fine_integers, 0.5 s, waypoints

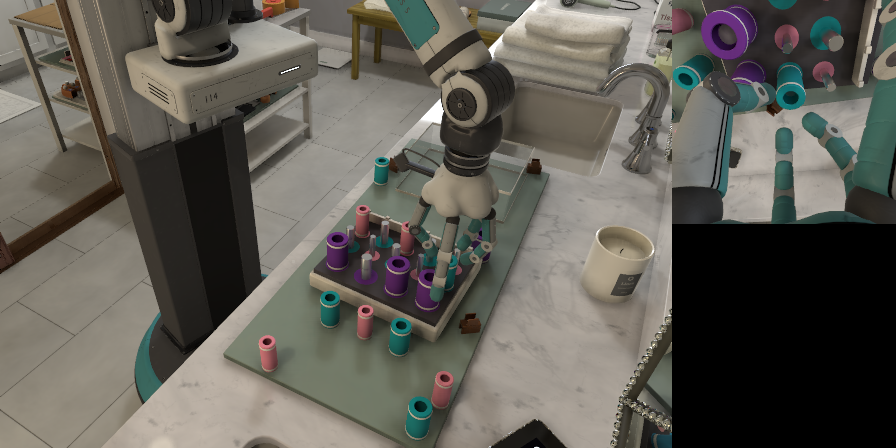R 647 45 137, 0 0 -100, 71 70 0, 35, tips 0 -25 146, 100 -32 139, 15 21 146, -15 21 146, -99 -32 139. Base. Camera 970 -501 672, -57 54 -62, 69 73 0
64725,4545,13671,12112,28938,-8,3530,0,-2547,14614,10043,-3248,13879,1527,2066,14623,-1502,2097,14642,-9948,-3219,13923,0,0,0

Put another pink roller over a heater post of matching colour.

71715,-4388,16487,13222,28487,-30,2728,0,-2419,14721,11313,-3715,12918,1455,1994,14732,-1399,2019,14595,-11253,-3701,12918,1,-1,0
